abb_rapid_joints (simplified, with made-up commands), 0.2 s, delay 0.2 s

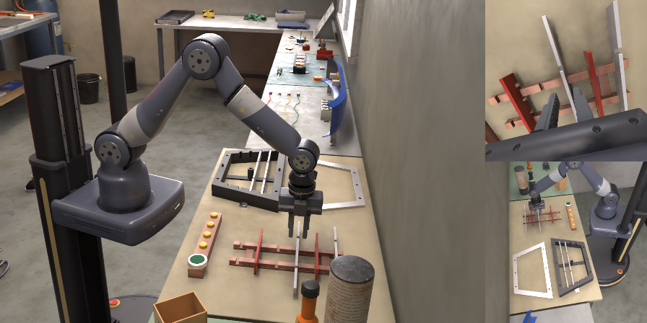R joints -9 48 78 0 53 82, 559 75 856, 0 0 -100, 96 29 0, 25. Torso joints 486. Camera 864 -978 1579, -37 82 -43, 91 42 2
MoveAbsJ [-8.6,48.4,78.4,-0.3,53.2,81.9], v10, fine, tool0;
g_MoveTo 25.5;
Set_torso [486.1];

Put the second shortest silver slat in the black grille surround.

MoveAbsJ [-8.4,48.7,78.4,-0.5,52.7,81.8], v10, fine, tool0;
